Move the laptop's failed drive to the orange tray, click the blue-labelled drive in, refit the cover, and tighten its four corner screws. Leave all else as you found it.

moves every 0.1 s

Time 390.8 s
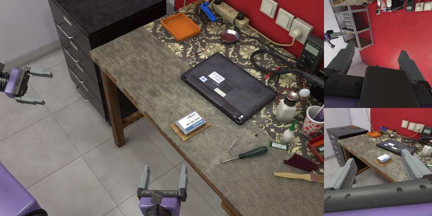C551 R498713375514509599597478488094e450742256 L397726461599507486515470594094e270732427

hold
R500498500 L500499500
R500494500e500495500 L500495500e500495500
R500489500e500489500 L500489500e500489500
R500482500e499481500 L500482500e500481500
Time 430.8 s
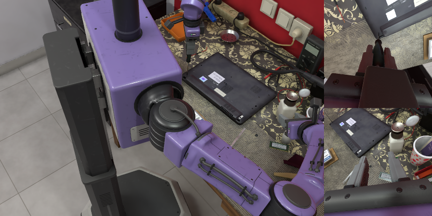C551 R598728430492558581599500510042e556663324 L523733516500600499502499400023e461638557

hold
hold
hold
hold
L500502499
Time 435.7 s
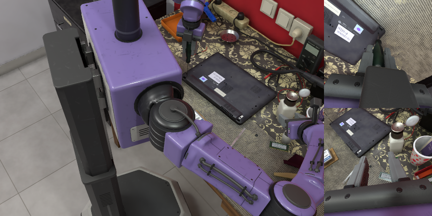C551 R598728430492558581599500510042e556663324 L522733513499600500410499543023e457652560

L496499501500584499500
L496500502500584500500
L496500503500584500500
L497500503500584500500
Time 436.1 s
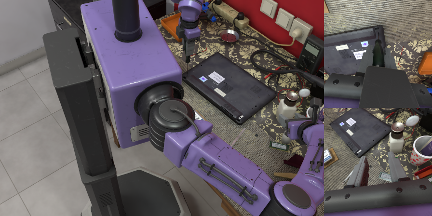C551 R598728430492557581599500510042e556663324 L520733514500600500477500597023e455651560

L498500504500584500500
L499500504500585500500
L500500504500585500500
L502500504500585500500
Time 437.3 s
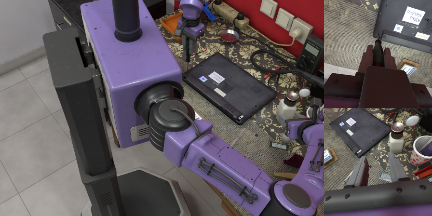C551 R598728430492558581599500510042e556663324 L522733516500600500572500430023e458643558

L503499497499581500500e511485496
L502499498500560500500
L501500499500535500500
hold
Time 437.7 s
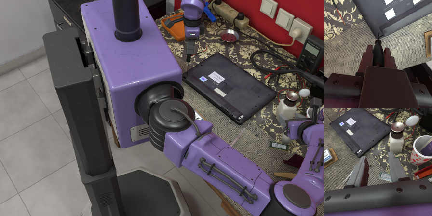C551 R598728430492558581599500510042e556663324 L523733516500600499498499400023e461639557

hold
hold
hold
L500500499
L500501499
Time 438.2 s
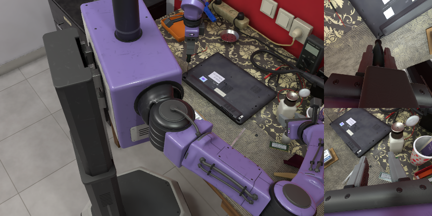C551 R598728430492558581599500510042e556663324 L523733516500600500494500400023e461639557

L501502499
L500503500500496500500
L500503501500476500500
L499502502500451500500
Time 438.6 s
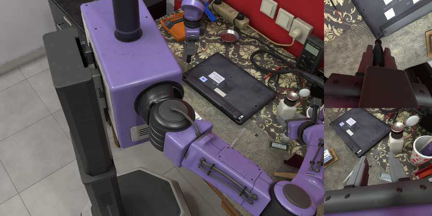C551 R598728430492557581599500510042e556663324 L523733516499600500505500400023e462639557

L498502503500431500500
L497502503500421500500
L496502502500417500500
L496502501500416500500
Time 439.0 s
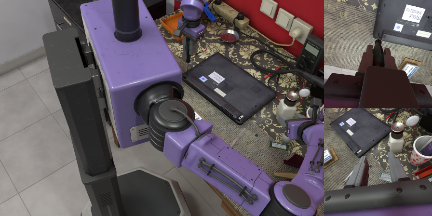C551 R598728430492557581599500510042e556663324 L522733516499600500576500435023e459643558

L496502500500415500500e487520504
L496502500500415500500e488519503
L496502499500415500500
L496502498500415499500
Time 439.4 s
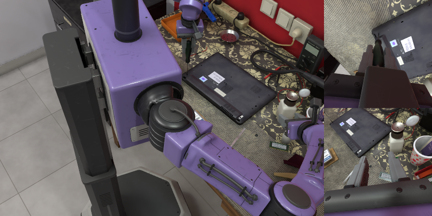C551 R598728430492557581599500510042e556663324 L521733516499600500600501507023e456648559

L497502497500415500500
L498502497500415500500
L499502496500415500500
L500502496500415500500
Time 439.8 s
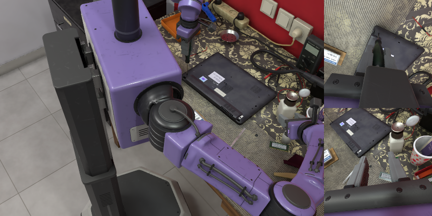C551 R598728430492557581599500510042e556663324 L520733515499600500557501582023e455650559

L501502496500415500500
L502502497500415500500
L503502497500415500500
L503502498500415500500
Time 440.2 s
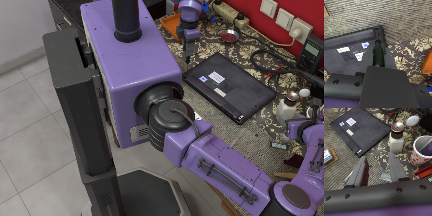C551 R598728430492557581599500510042e556663324 L521733514499600499461500592023e456652560

L504502498500415500500
L504502499500415500500
L504503500500415501500
L504503501500415501500
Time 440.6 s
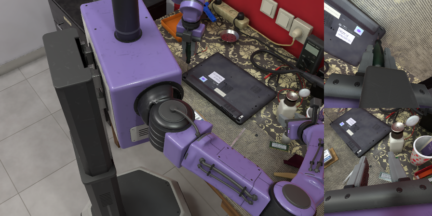C551 R598728430492557581599500510042e556663324 L522733513500600499407500537023e457652560

L504503502500415501500
L503503503500415501500
L502503504500415500500
L502503504500419500500
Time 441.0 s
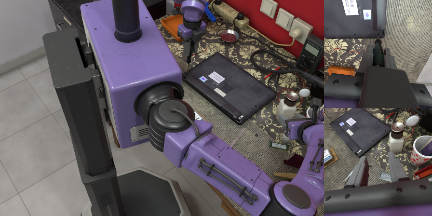C551 R598728430492557581599500510042e556663324 L523733514500600499419500442023e457653560

L501503503500439500500
hold
hold
hold
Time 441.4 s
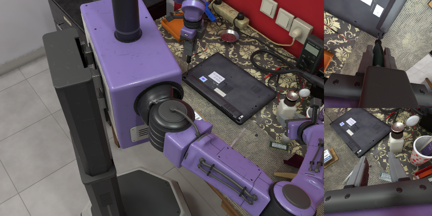C551 R598728430492557581599500510042e556663324 L523733515500600500449500414023e457654560

hold
hold
hold
hold
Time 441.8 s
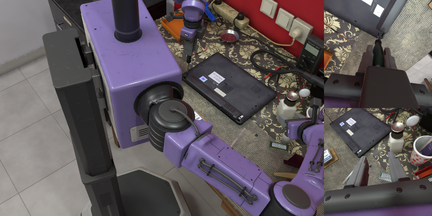C551 R598728430492557581599500510042e556663324 L523733515500600500450500414023e457654560

hold
L500500501
L500498500499504500500
L499497499500524500500
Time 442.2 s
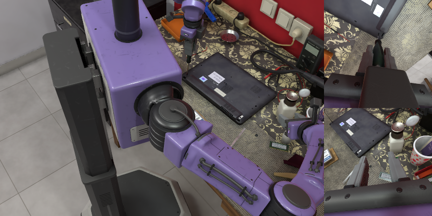C551 R598728430492558581599500510042e556664324 L523733515500600499448499415023e457654560

L499497498500549500500
L498498497500569500500
L497499496500579500500
L497500497500582500500
